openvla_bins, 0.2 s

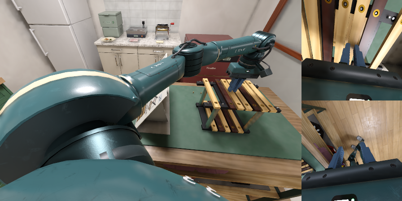R 513 328 7, -1 73 68, -24 66 -71, 46. L 389 -55 565, 0 73 68, -100 -6 7, 11. Base. Head 57 43. Camera 566, 0 -73 -68

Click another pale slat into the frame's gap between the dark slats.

128 128 128 128 128 128 106 128 131 130 128 128 128 25 128 128 128 128 128
